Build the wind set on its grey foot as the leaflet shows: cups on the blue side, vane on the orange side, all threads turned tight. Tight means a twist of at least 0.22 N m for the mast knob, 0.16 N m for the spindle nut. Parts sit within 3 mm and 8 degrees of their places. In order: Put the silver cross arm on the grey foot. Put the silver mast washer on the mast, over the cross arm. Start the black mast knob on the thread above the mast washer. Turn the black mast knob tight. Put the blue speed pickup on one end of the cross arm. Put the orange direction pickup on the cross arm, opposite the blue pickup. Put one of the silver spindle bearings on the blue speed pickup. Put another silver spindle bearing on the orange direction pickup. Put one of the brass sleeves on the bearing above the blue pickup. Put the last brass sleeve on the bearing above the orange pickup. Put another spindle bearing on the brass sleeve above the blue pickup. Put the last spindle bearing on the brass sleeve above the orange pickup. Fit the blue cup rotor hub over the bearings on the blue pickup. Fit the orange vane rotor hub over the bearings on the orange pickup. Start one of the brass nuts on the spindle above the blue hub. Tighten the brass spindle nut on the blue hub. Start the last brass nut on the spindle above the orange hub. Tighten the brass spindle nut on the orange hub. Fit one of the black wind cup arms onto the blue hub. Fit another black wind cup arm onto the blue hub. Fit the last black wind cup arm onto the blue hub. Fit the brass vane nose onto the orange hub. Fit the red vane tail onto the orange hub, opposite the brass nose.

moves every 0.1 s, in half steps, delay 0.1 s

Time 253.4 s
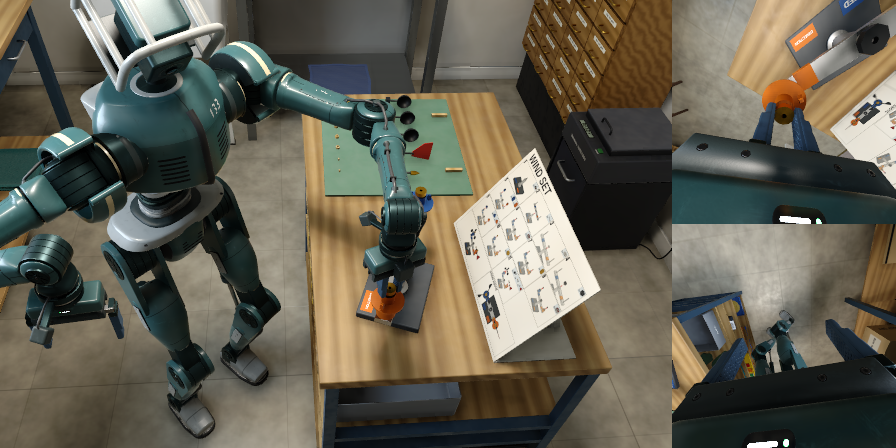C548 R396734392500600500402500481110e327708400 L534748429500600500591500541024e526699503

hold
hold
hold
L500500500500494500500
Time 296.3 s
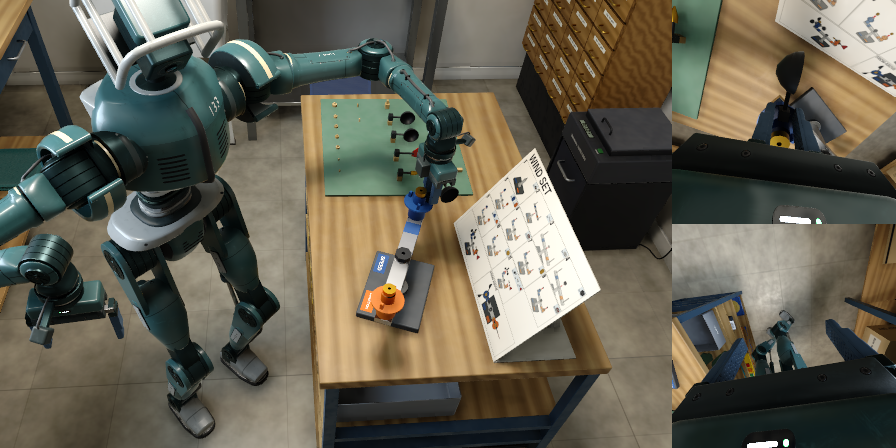C548 R396734392500600500402500481110e327708401 L563754502500600500530500405025e530702569

L500456502
L499438512
L497436532500502500503
L493456566500504502500
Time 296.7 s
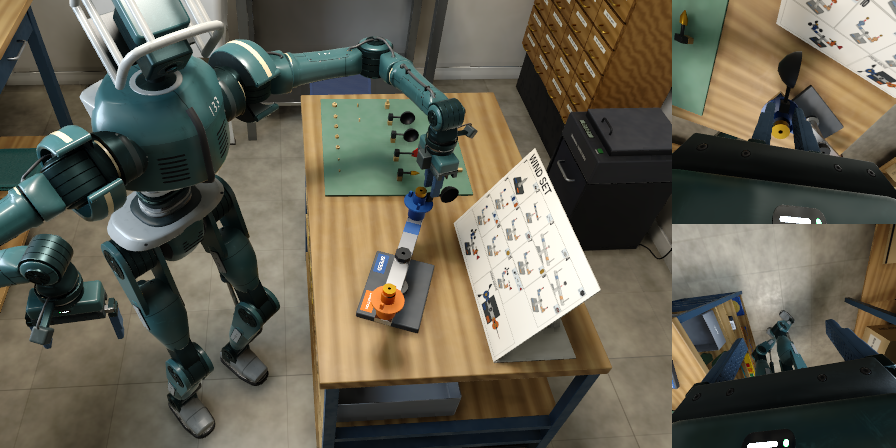C548 R396734391500600500402500481110e327708401 L563744504500600500530500405025e529699571

L490488598500506502500
L489518613500508502500
L489532611500508502500
L491538610502506502500
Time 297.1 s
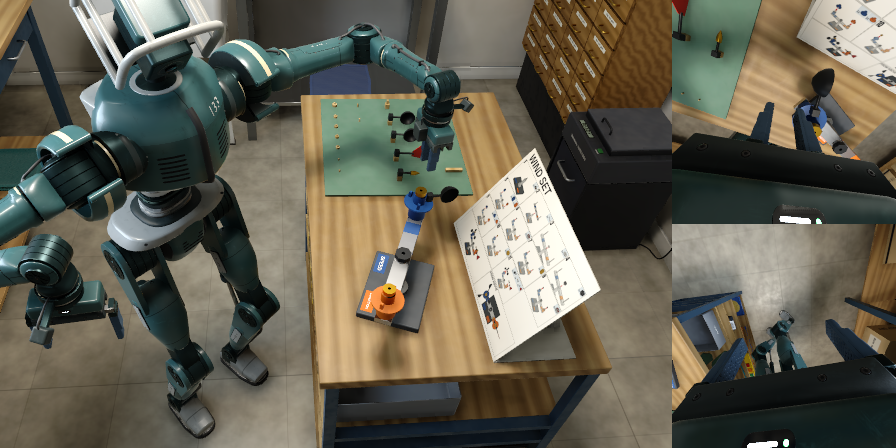C548 R396734392500600500402500481110e327708401 L561743523499600499525499403028e519699588

L491538610502506500500
L489540609500508500500
L489538609500508502500
L489538609500506502500e439494550
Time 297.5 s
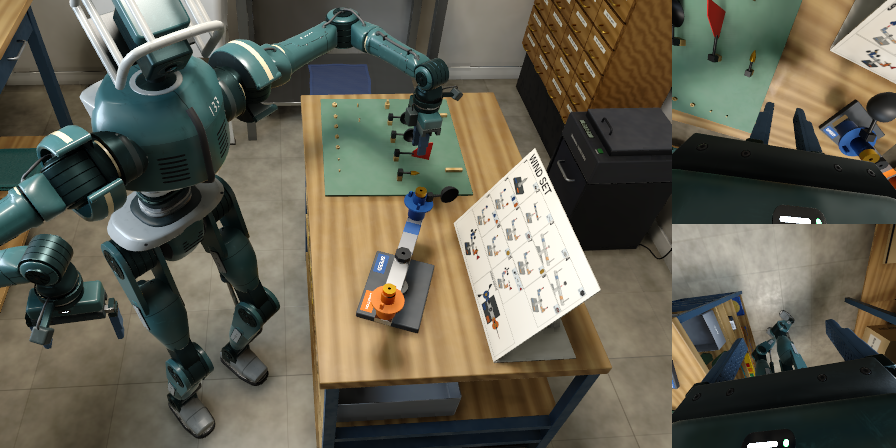C548 R396734392500600500402500481110e327708401 L559751546499600499520499402028e506696602

L491538610502506502500e439498542
L491538610500506500500
L489540611502506502500
L489540611502506502500
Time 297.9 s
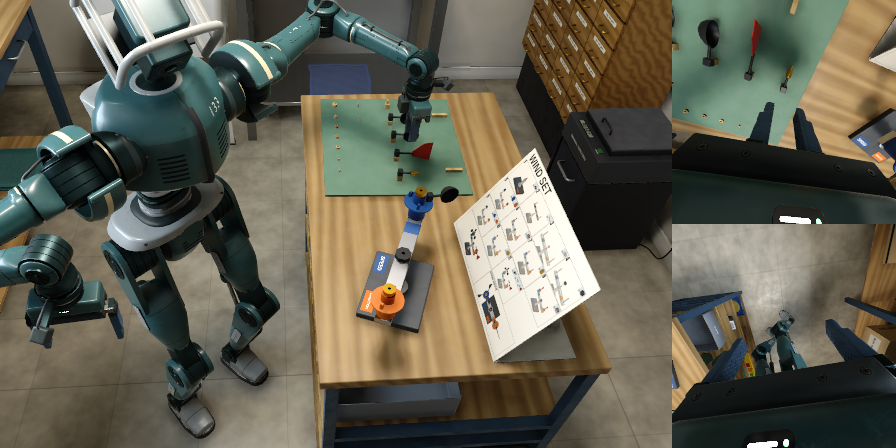C548 R396734392500600500402500481110e327708401 L557759569497600499516499401028e494695610

L491538610500508502500
L489538609500508500500
L489538609502506500500
L489538609502506500500e477506510
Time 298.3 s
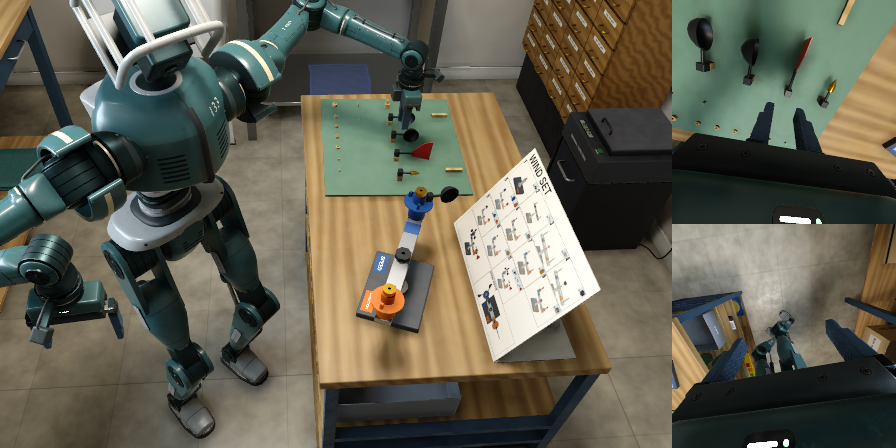C548 R396734392500600500402500481110e327708401 L555767592496600499511500401028e486693613

L489538609500506502500
L489540609500508502500
L489538605502508502500
L494530584
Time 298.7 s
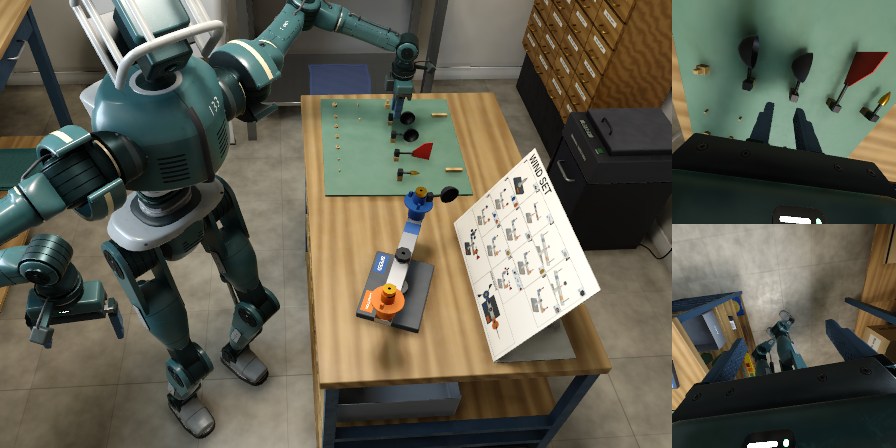C548 R396734392500600500402500481110e327707401 L552775615495600499506499400028e485695613

L496520558502504500500
L497510530
L499502510
hold
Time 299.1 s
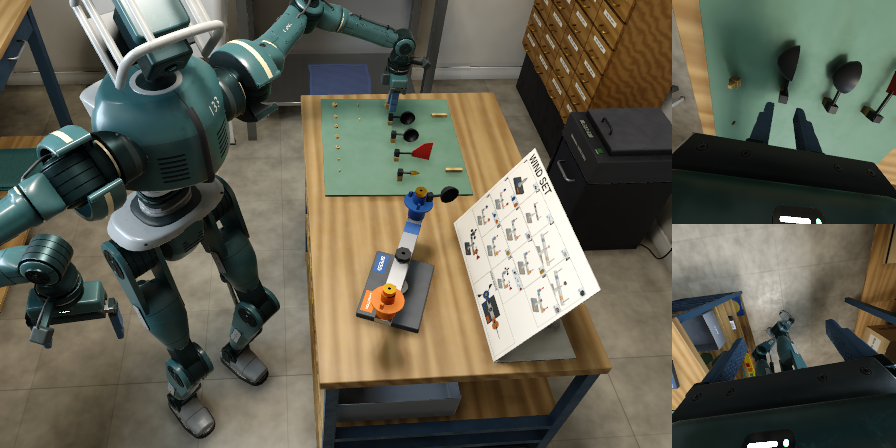C548 R396734392500600500402500481110e327707401 L552779626494600500503500400028e486696613

hold
L504514500
L506528501500498500500
L506542499
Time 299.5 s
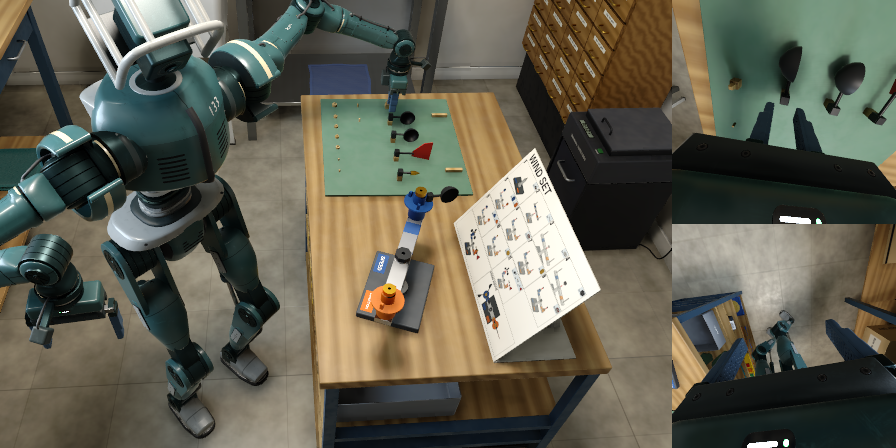C548 R396734392500600500402500481110e327707401 L552782626494600500504500400028e488697612

L504546500
L504538500
L502526500
L500512500
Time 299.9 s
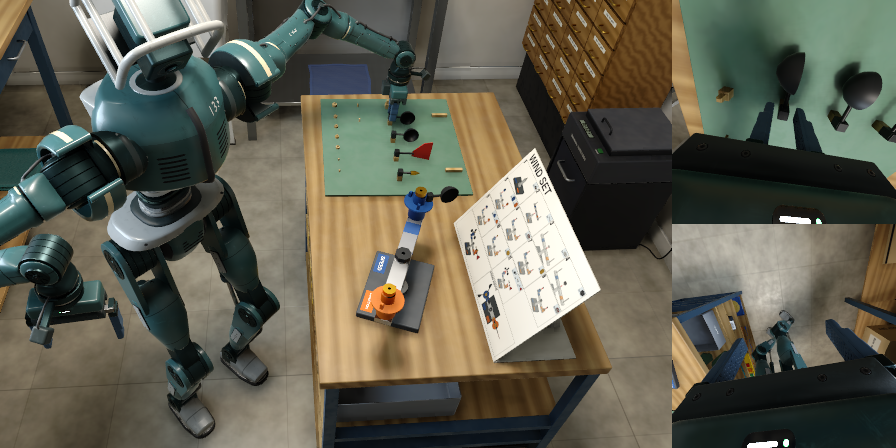C548 R396734392500600500402500481110e327707401 L553789626494600500504500400028e491699611

hold
hold
L500500500500500500472
hold
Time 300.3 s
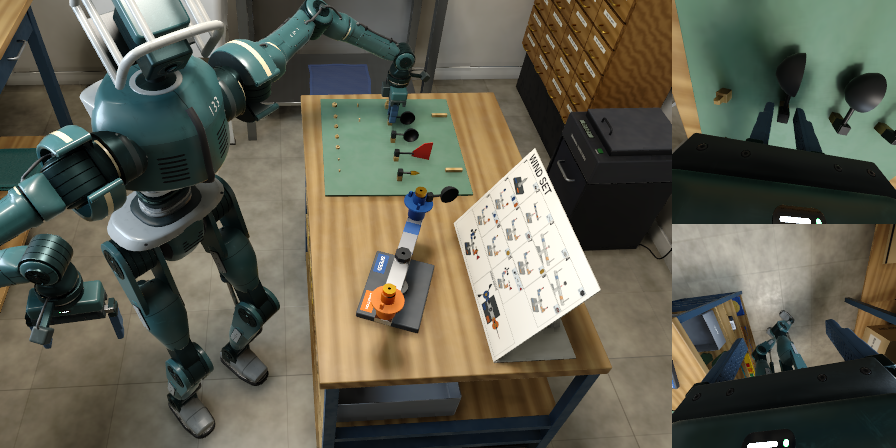C548 R396734392500600500402500481110e327707401 L553790626494600500504500400023e492699611

hold
hold
hold
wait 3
L500480500
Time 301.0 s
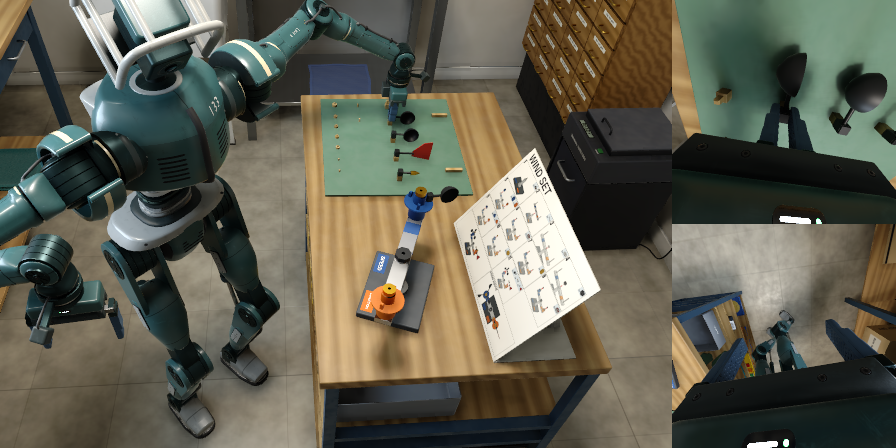C548 R396734392500600500402500481110e327707401 L553790626494600500504500400013e492699611

L500456496500502498500
L498436482500518498500
L498426464500538500500e462488514
L498428443500558500500e471486511
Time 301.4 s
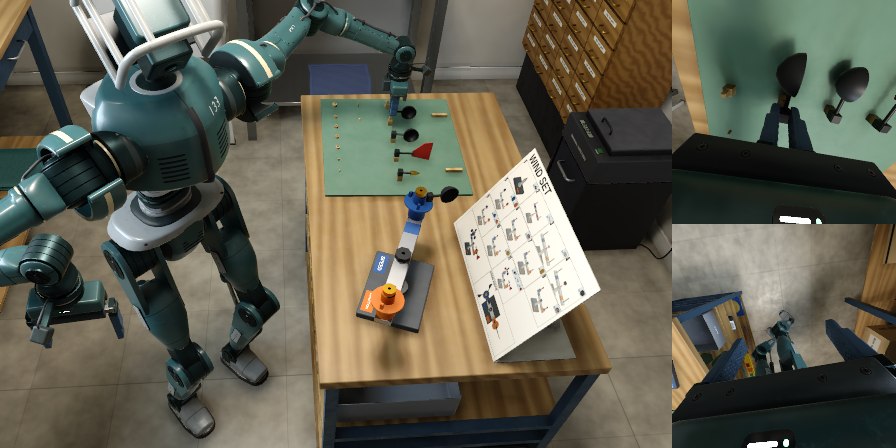C548 R396734392500600500402500481110e327707401 L553780623495600500495500400013e486696613

L499440428500572500500e475486508
L498456419500580500500e485492505
L498470415500580500500
L500476418500580500500
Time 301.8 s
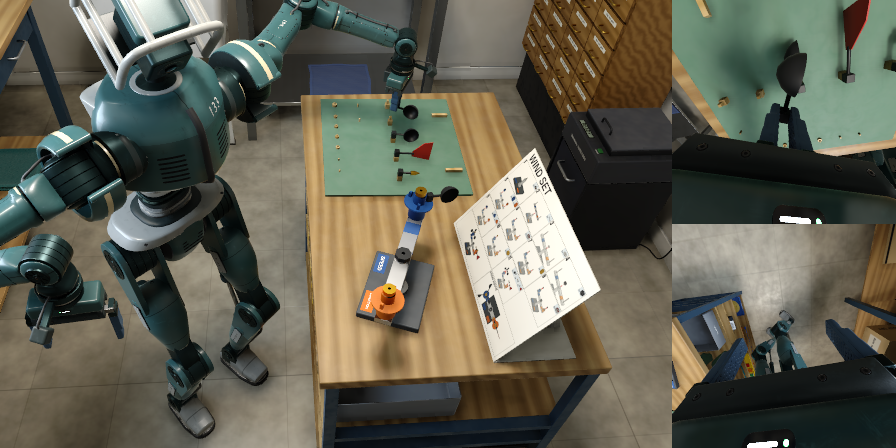C548 R396734391500600500402500481110e327707401 L552769608497600502446500416013e482694614

L498478417500580500500
L498478415500580500500
L498478415500580500500
L498476417498580500500e515506495
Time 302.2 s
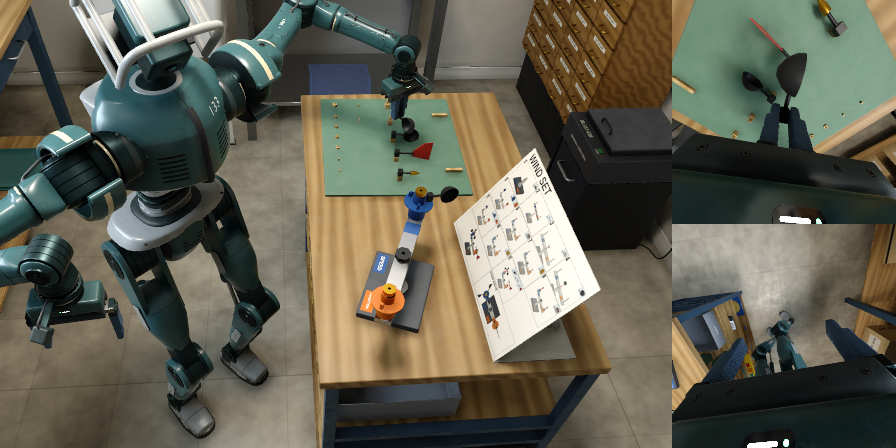C548 R396734392500600500402500481110e327707401 L552764591498600504409500459013e484693614

L498476417498578500500e521508492
L498476415500578500500e525506490
L498478415500580500500e531506487
L500476416500580500500e536510485
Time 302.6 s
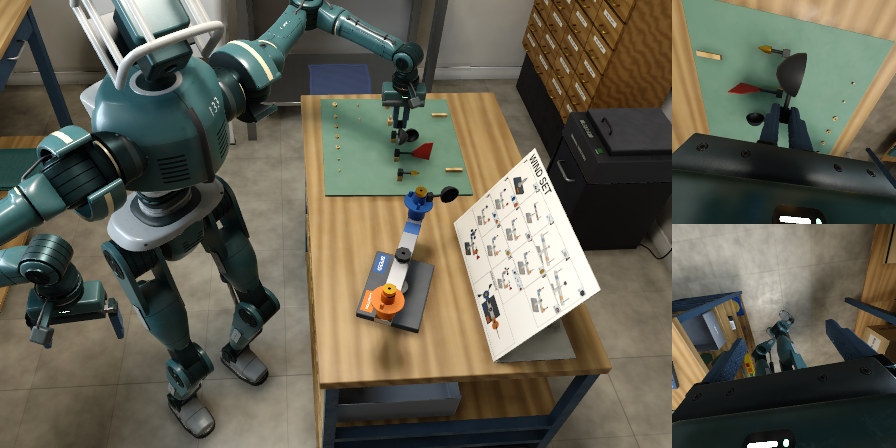C548 R396734392500600500402500481110e327708401 L552759573501600504401500516013e489695612

L498476417500580500500
L498478417500580500500
L496478415500580502500
L498476415500580502500
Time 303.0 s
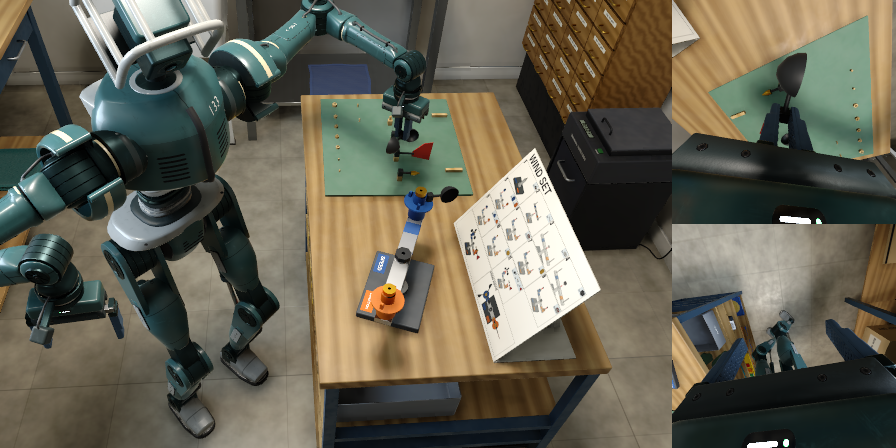C548 R396734392500600500402500481110e327707401 L551754556502600502427500568013e498696607

L498478415500580502500
L498478417500580500500
L498476417498580500500
L496476417500578502500
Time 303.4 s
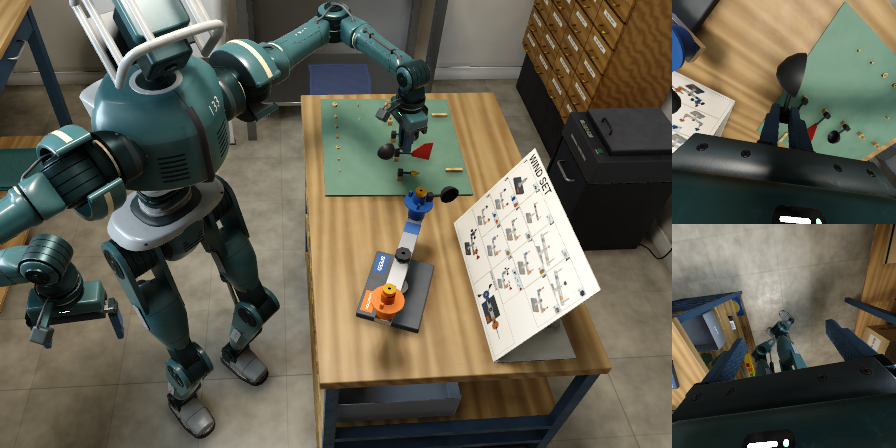C548 R396734392500600500402500481110e327707401 L551749538502600501477500597013e509697599

L496476415500578502500
L498476415500580500500
L498478419500580500500
L498480423500574500500
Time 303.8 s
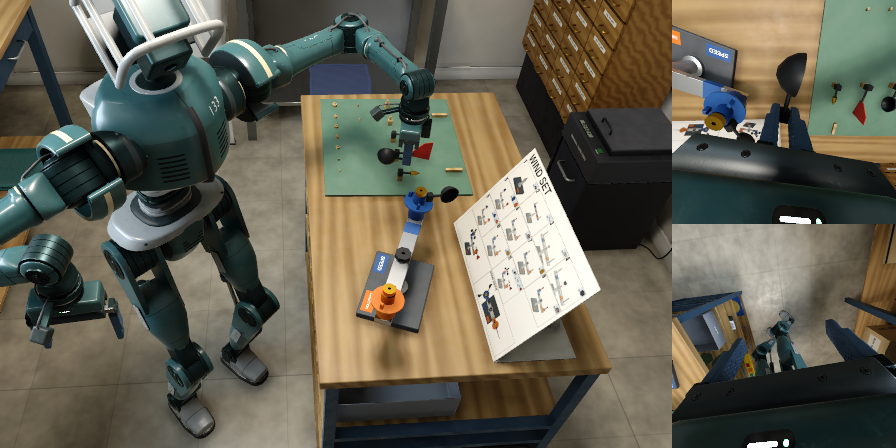C548 R396734392500600500402500481110e327707401 L550744521501600500534500594013e520698587

L497484431500564500500
L497498445500540500500
L500514460500518500500
L500516480
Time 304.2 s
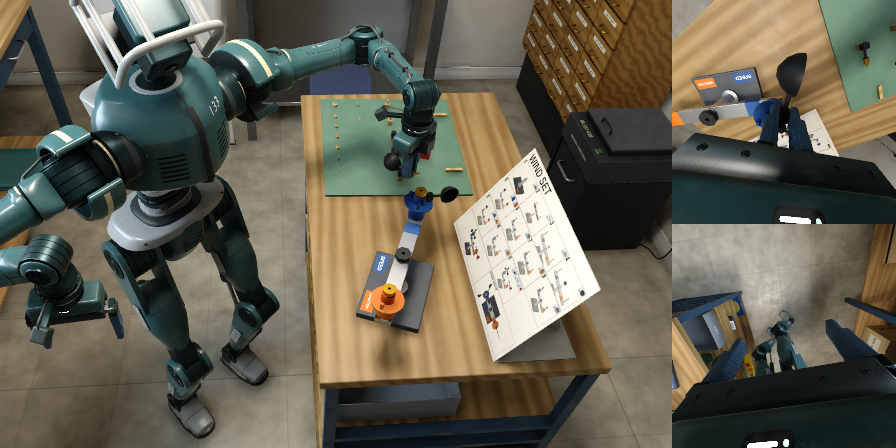C548 R396734392500600500402500481110e327707401 L550742508500600500567500575013e526700578

hold
hold
hold
L502506496e502494498
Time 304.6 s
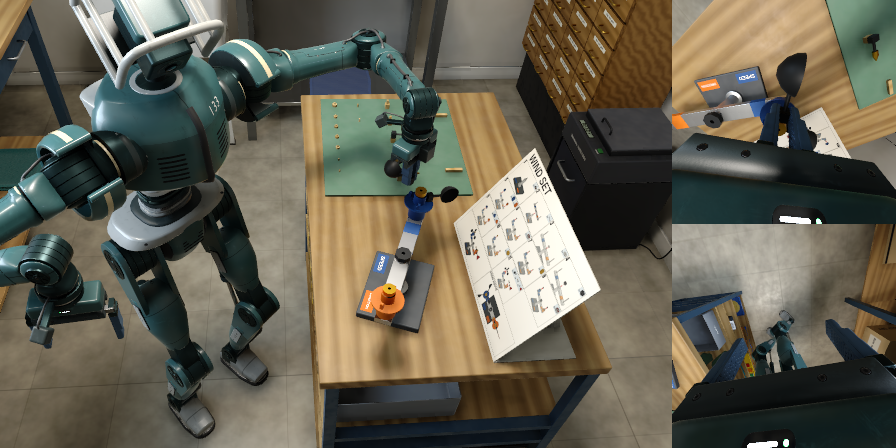C548 R396734392500600500402500481110e327707401 L550744506500600500567500574013e526700577

L507512495
L509514493
L507516495
L504516496
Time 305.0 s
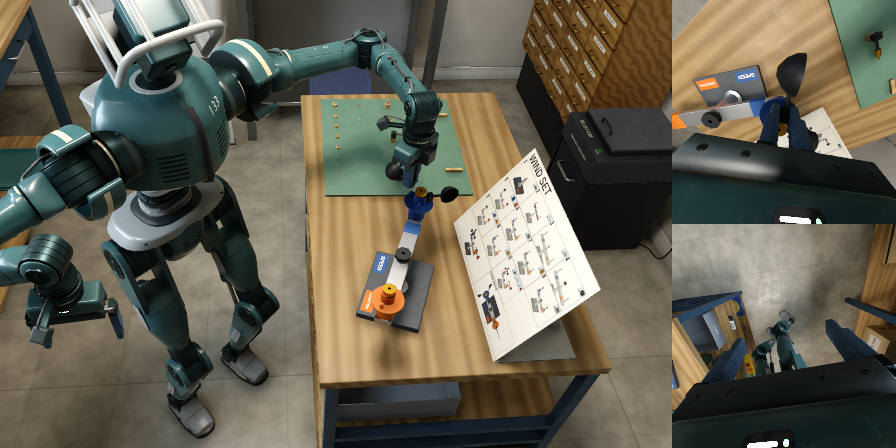C548 R396734392500600500402500481110e327707401 L551746505500600500567500574013e527700576

L502514498
L502514498
L500514500
L500514500
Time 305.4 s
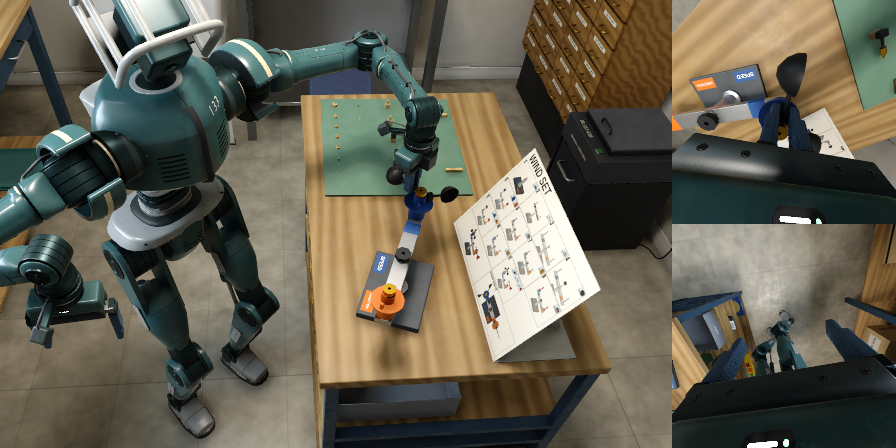C548 R396734392500600500402500481110e327707401 L552749505500600500567500574013e527700576

L500512500
hold
L500502500
hold
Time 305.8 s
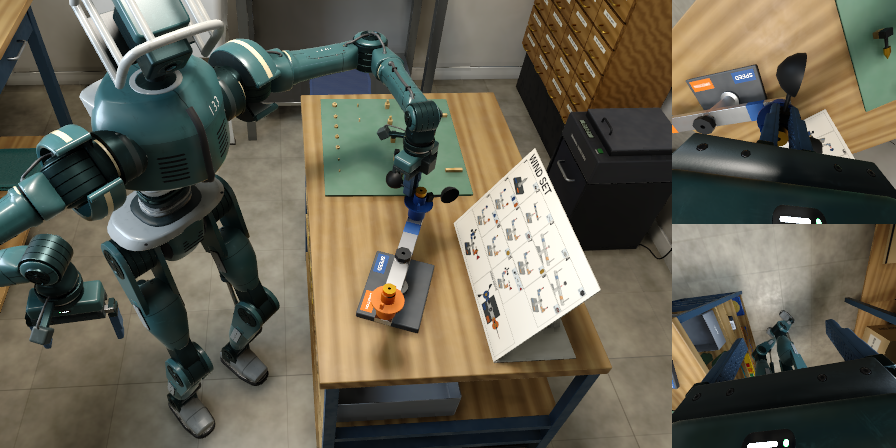C548 R396734392500600500402500481110e327707401 L551751505500600500567500574013e527701576

hold
L500504500
L500508500
L502510500
L502510500
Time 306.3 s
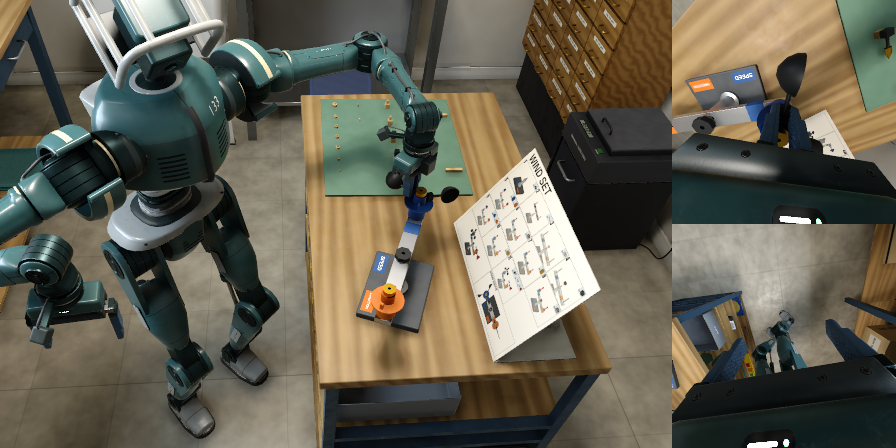C548 R396734392500600500402500481110e327707401 L551752505500600500567500574013e527701576

L500508500
L500504500500500500512
hold
hold
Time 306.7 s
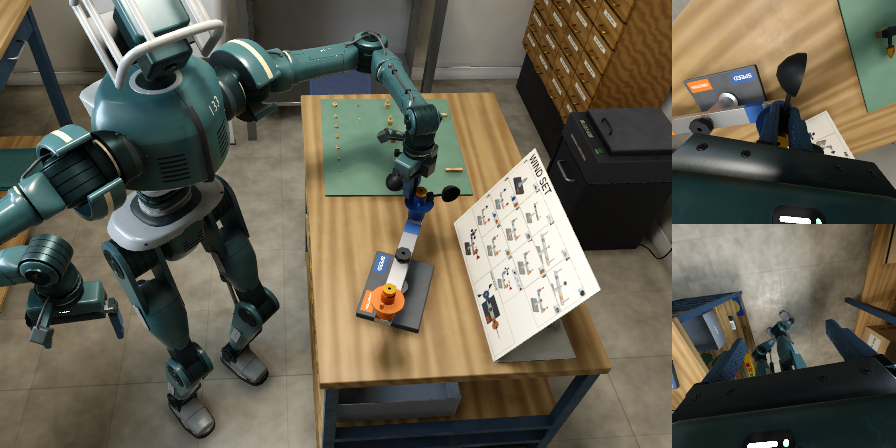C548 R396734392500600500402500481110e327707401 L552754505500600500567500574023e527701576

hold
hold
hold
hold
hold
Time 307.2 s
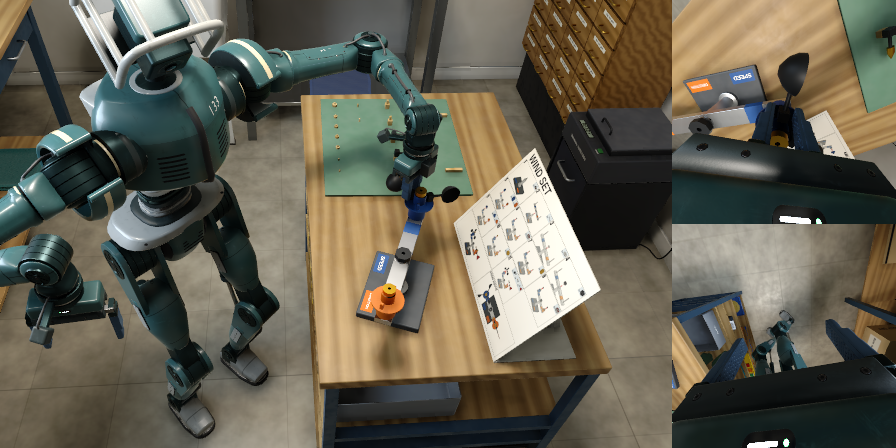C548 R396734392500600500402500481110e327707401 L552754505500600500567500574025e527701576

hold
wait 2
L500478500
L498456502500498500500
L498438504500494500500
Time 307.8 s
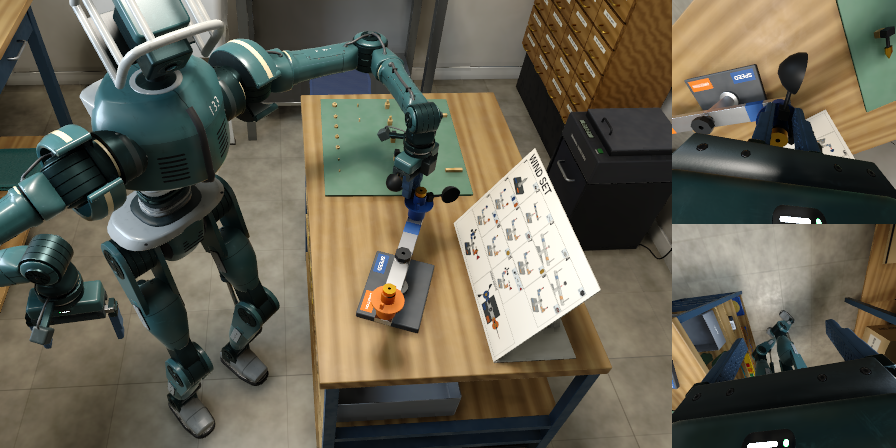C548 R396734392500600500402500481110e327707401 L552749505500600500567500574025e527701576

L499434512500488500503
L501454532500464500500
L501480550500440500500
L502496564500426500500
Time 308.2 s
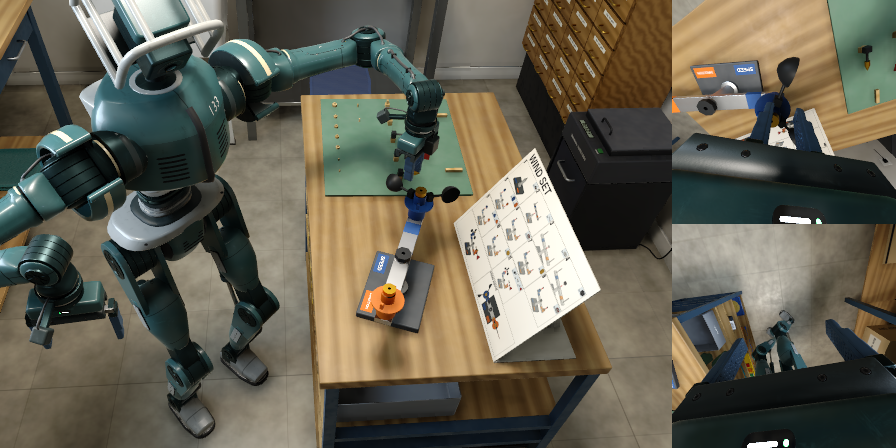C548 R396734392500600500402500481110e327707401 L552740511501600500547500589028e525698580

L501502568500422500500
L501510570500420500500
L501518568500420500500
L501524570498420500500
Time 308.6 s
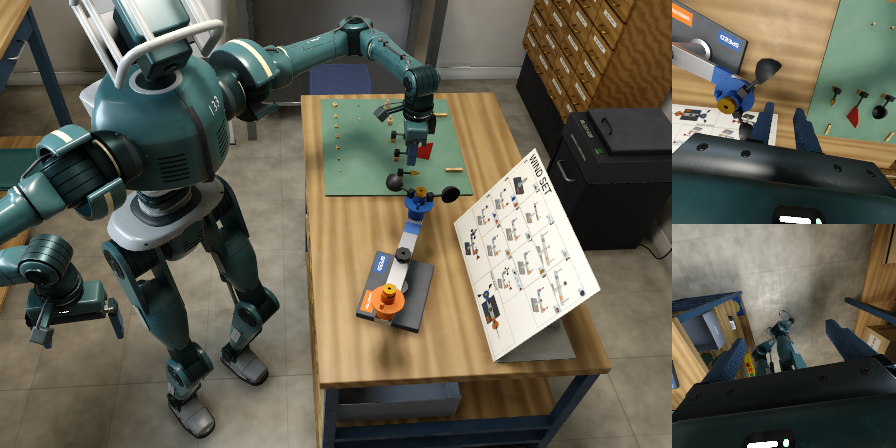C548 R396734392500600500402500481110e327707401 L552741525501600500491500600028e517698591

L501530572500420500500
L501534572500418500500e453498544
L501534572500418500500e456500540
L501534572500420500500e456498538
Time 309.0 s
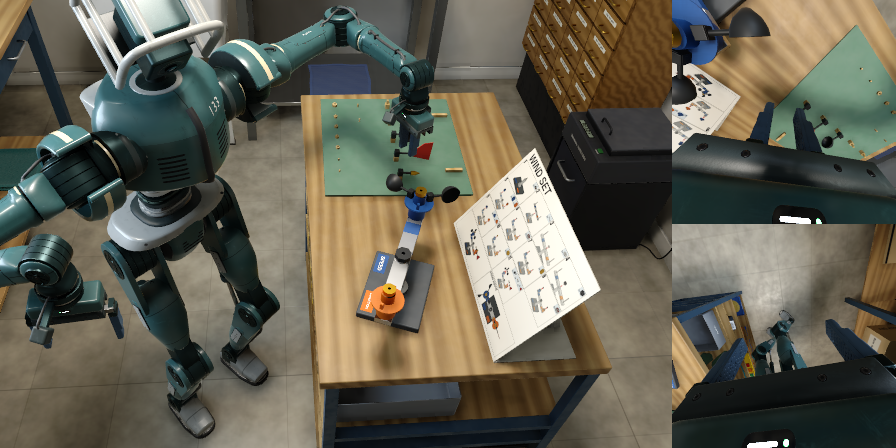C548 R396734392500600500402500481110e327708401 L552748540501600501437500578028e507697601

L503532573500420500500e458496534
L501534572500420500500
L501536572500420500500
L501536574502420500500
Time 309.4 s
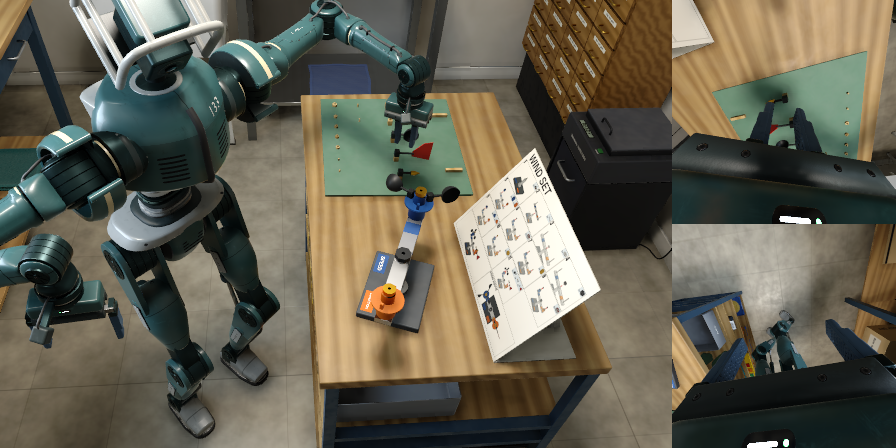C548 R396734392500600500402500481110e327708401 L552755555501600502405500530028e498696607

L501534572502420500500
L501534572500420500500e466498519
L501534572500420500500
L501532572500420500500
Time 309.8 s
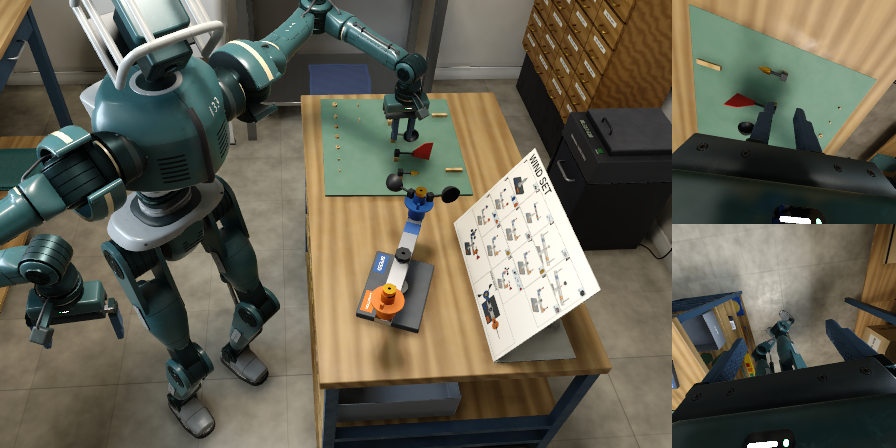C548 R396734392500600500402500481110e327708401 L552763571499600503404500472028e491695611

L499534572502420500500
L499534572500420502500
L499534572500420502500e485502507
L501534570500420500500e485506507
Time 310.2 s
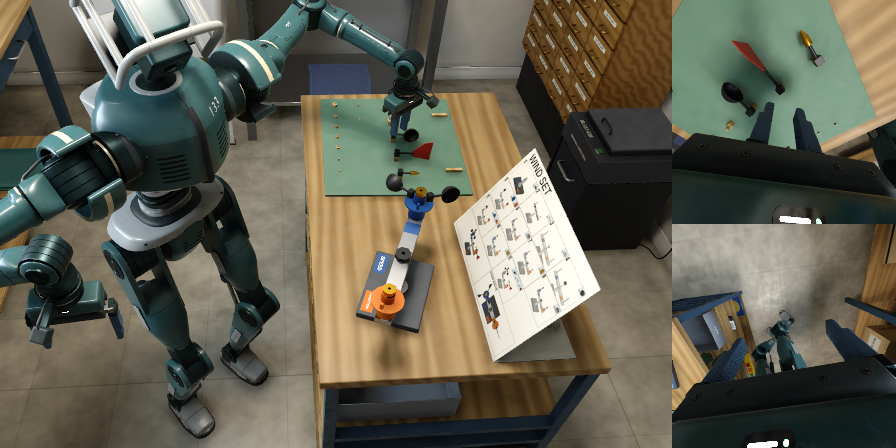C548 R396734392500600500402500481110e327708401 L552770586496600503435500424028e487694612

L501534570500420500500
L499534570500422502500
L500532564500426502500
L501524548500444500500
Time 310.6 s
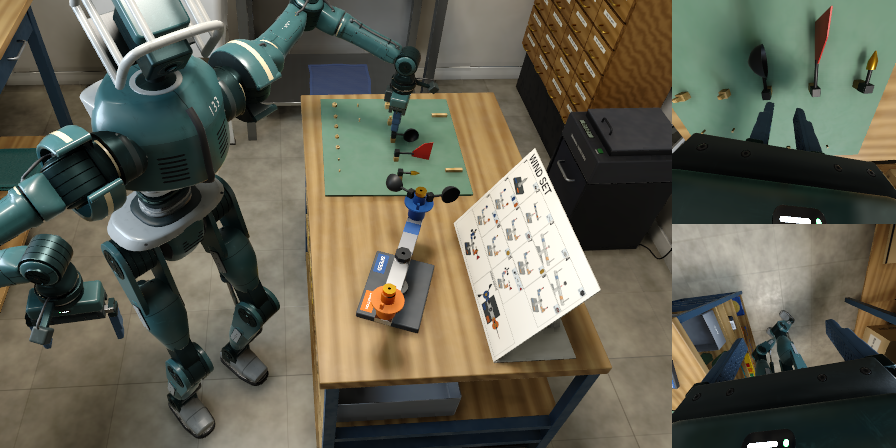C548 R396734392500600500402500481110e327707401 L552777600495600500487500401028e486694613

L501514532500464500500
L500506516500482500500
hold
hold
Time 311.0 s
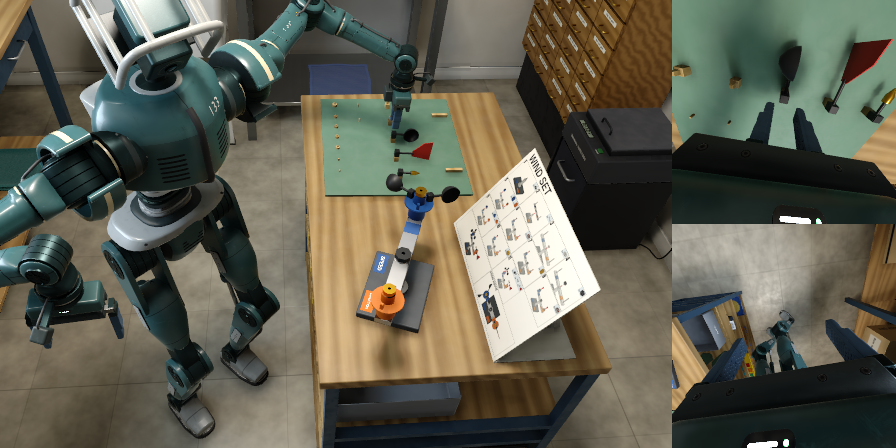C548 R396734392500600500402500481110e327707401 L552779605494600499504500400028e487694613

L502514500500498500500
L506528501
L508542501500496500500
L506548501
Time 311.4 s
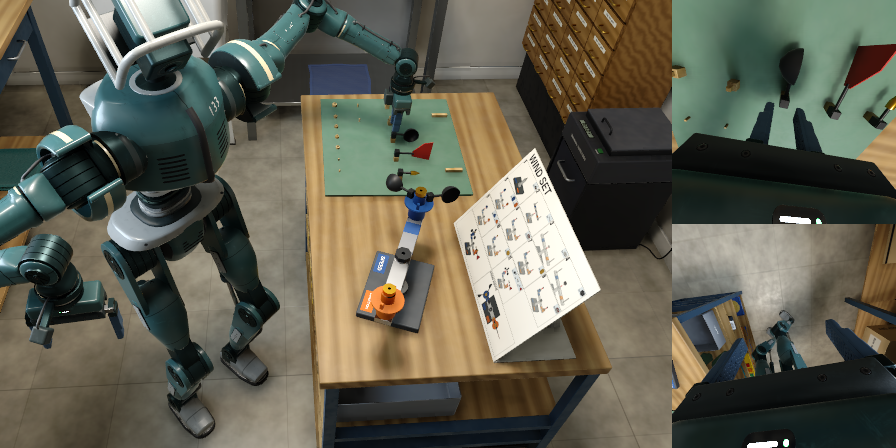C548 R396734392500600500402500481110e327707401 L553784605494600499506500400028e489695612

L502540502
L500526500
L500512500
hold
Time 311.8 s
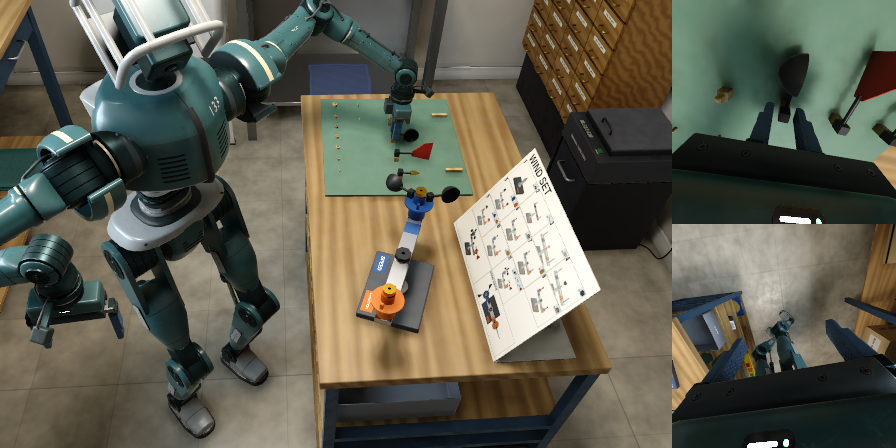C548 R396734392500600500402500481110e327707401 L553790605494600499507500400028e492696610

hold
L500500500500500500472
hold
hold
hold
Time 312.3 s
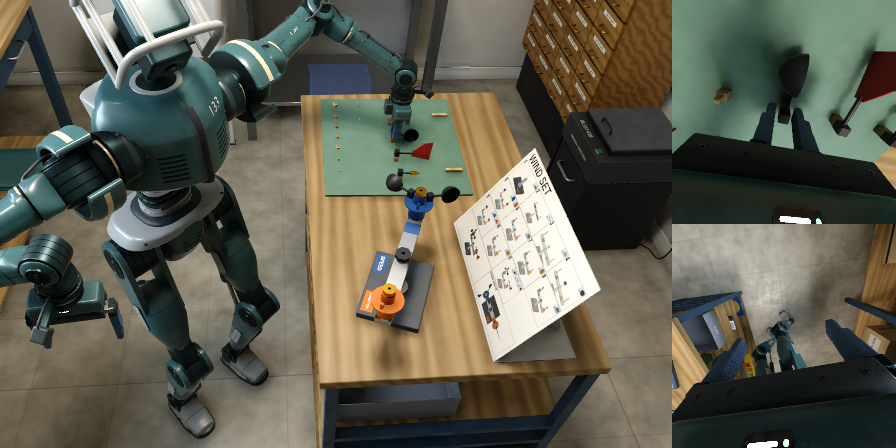C548 R396734392500600500402500481110e327707401 L553790605494600499507500400015e492696610

hold
hold
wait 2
L500482500e485502507
L500460498
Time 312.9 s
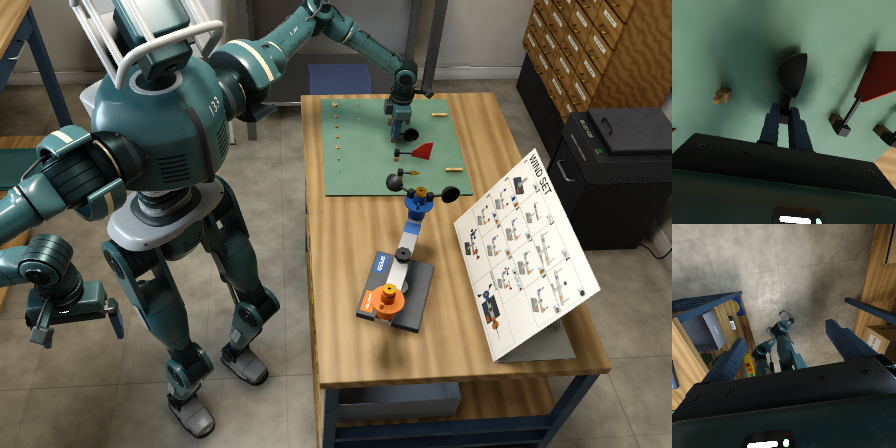C548 R396734392500600500402500481110e327707401 L553790605494600499507500400013e492696611

L500438480500510498500
L498426460500520500500
L500424440500530500500
L501430426500536500500
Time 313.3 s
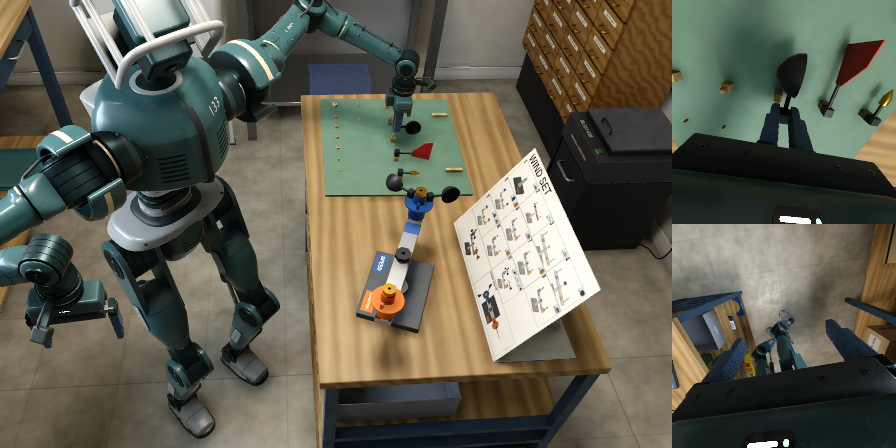C548 R396734392500600500402500481110e327707401 L553777599495600500497500400013e487694613

L500438418500540500500
L500446416500540498500
L502454418500540498500
L502458418500540500500
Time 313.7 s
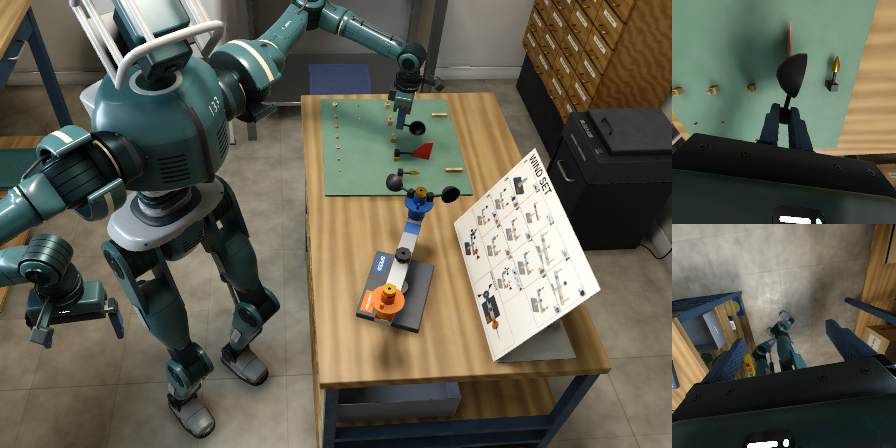C548 R396734392500600500402500481110e327707401 L554764582497600501469500405013e489694612

L500460416500542500500e534514485
L500460416500540500500
L502460418498540500500
L502460418498540500500
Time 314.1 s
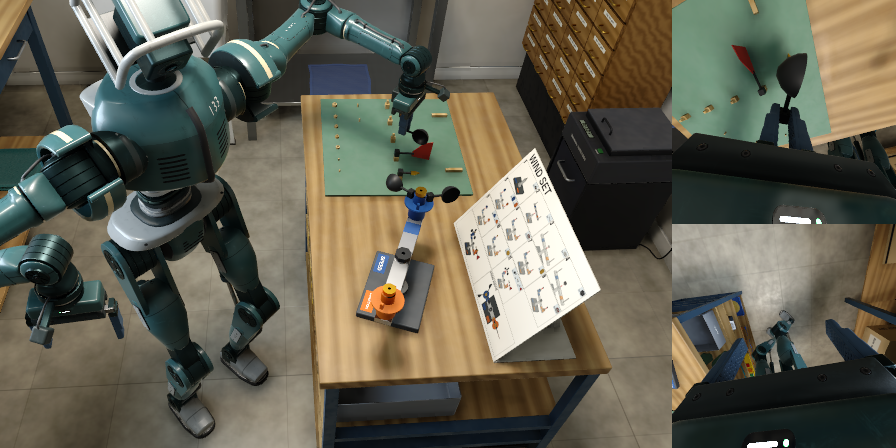C548 R396734392500600500402500481110e327707401 L554755565497600502443500418013e496696608

L500460416498540498500
L500460416500540498500
L500460418500540500500
L502460418500540500500
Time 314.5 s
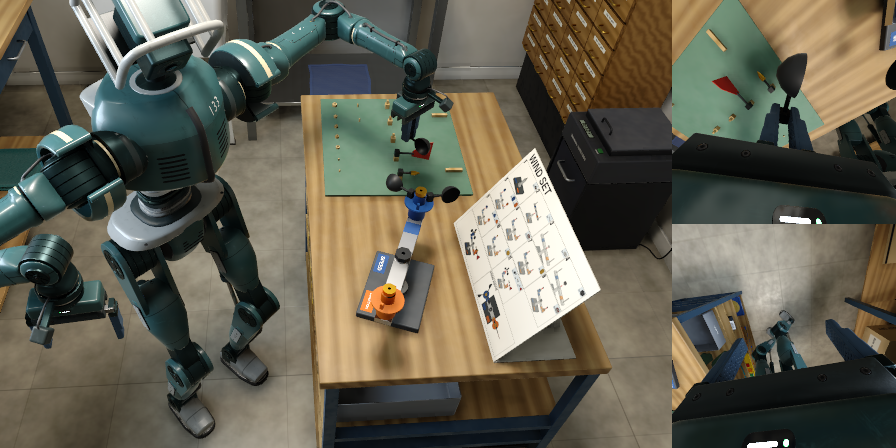C548 R396734392500600500402500481110e327707401 L554747548499600502421501438013e506697601

L502460416498540500500
L500460416498540500500
L500464418498540500500
L500470418500540500500
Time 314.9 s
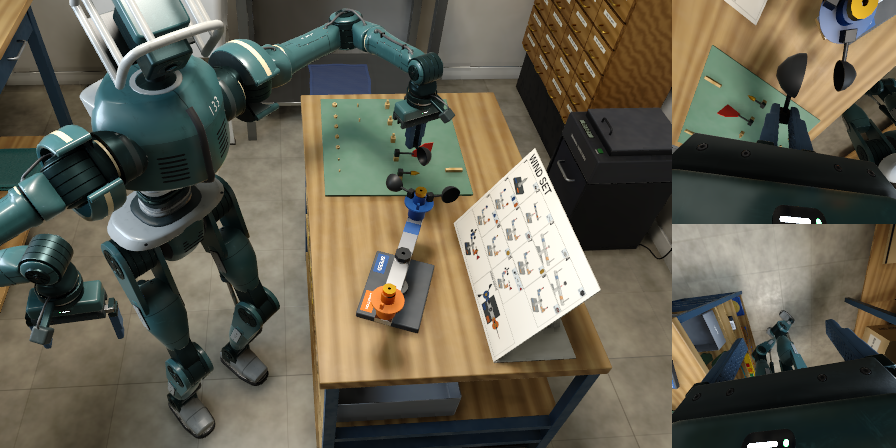C548 R396734392500600500402500481110e327707401 L554739530499600502407500464013e517697591

L500478418500540500500
L502488416498540498500
L502496416498540498500
L501506414498540500500
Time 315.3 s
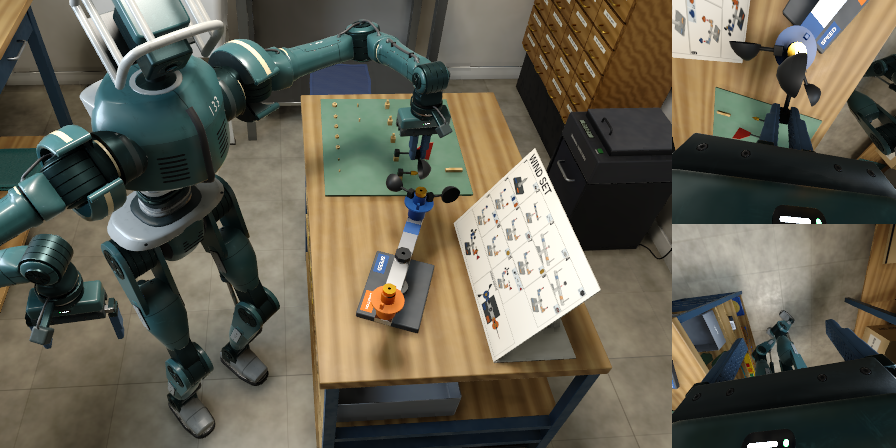C548 R396734392500600500402500481110e327707401 L555735513500600501400500493013e526698577

L501526410498536500500
L501544412498530500500e526508436
L501544432498520500500
L502530456498512500500
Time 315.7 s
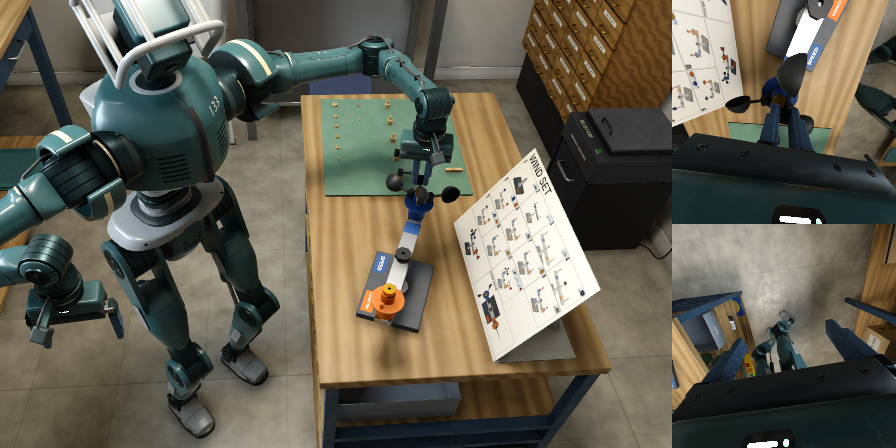C548 R396734392500600500402500481110e327707401 L555741495500600500401500517013e532699564

L500518480
hold
hold
hold
